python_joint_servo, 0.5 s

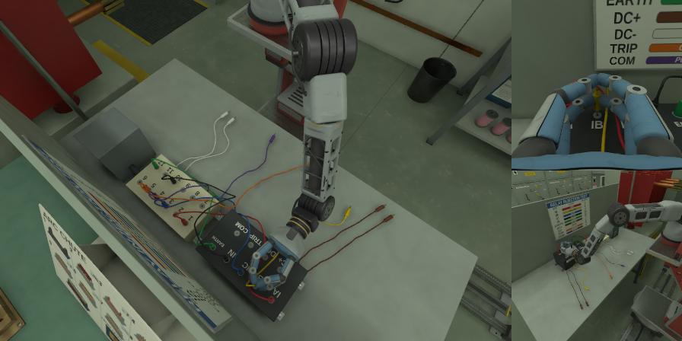R joints -49 84 69 52 -72 68, 820 482 167, 100 1 0, 1 -100 1, 0, tips 18 -2 145, 18 7 146, -18 10 145, -18 -10 145. Torso joints 591. Base. Camera 862 500 830, -36 -28 -89, -64 77 1
arm.servo_j([-0.855, 1.459, 1.197, 0.907, -1.261, 1.185])
arm.gripper.move(0.000)
arm.move_thumb(0.018, -0.002, 0.145)
arm.move_index(0.018, 0.007, 0.146)
arm.move_middle(-0.018, 0.010, 0.145)
arm.move_ring(-0.018, -0.010, 0.145)
torso.move(0.591)
base.move(0.000, 0.000, 0.000)

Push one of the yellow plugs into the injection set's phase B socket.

arm.servo_j([-0.856, 1.492, 1.166, 0.907, -1.262, 1.186])
arm.move_thumb(0.018, 0.030, 0.120)
arm.move_index(0.018, -0.038, 0.108)
arm.move_middle(-0.018, -0.033, 0.113)
arm.move_ring(-0.018, 0.032, 0.113)
